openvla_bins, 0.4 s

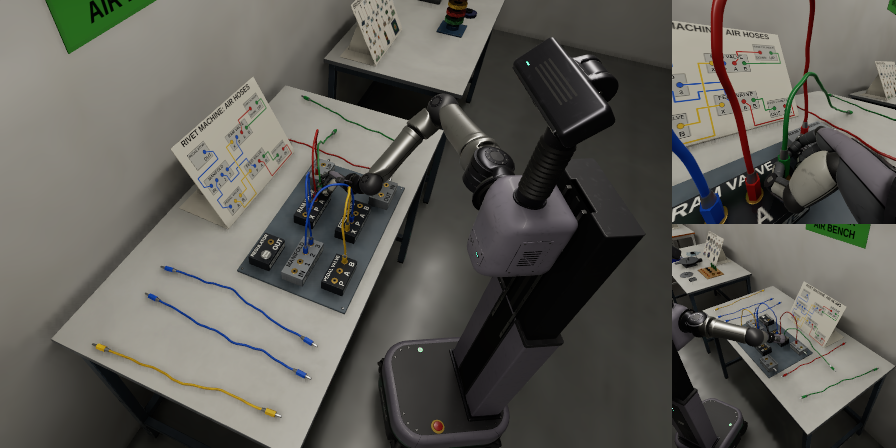R -58 -110 1497, -77 51 39, -20 -77 60, 0, tips 19 32 88, 15 51 92, 6 38 53, -8 36 47. Base. Camera 1118, 4 -65 -76

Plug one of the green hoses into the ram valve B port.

129 130 128 130 95 89 0 128 128 129 128 128 128 128 128 128 128 129 127 128 128 128
